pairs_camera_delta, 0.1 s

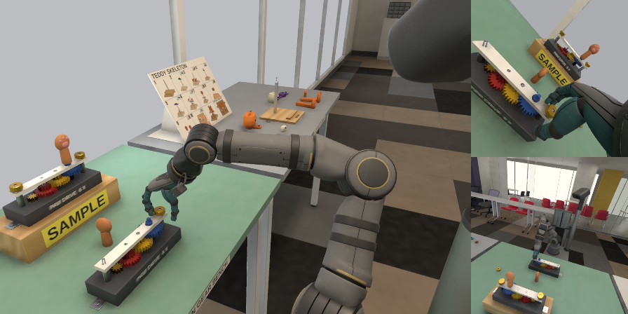R -166 128 772, 0 89 45, -91 -19 37, 47, tips 13 11 105, 20 68 105, 6 74 106. Base. Camera 548, 0 -90 -44

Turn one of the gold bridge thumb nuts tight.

position x=+2 y=-3 z=+7 rotation rx=+0.1 ry=+0.1 rz=+0.0 grip=-3 thumb thumb_x=+0 thumb_y=+0 thumb_z=+0 index index_x=+0 index_y=+0 index_z=+0 middle middle_x=-1 middle_y=-8 middle_z=+0 | base forward=+0 left=+0 turn_left=+0.0
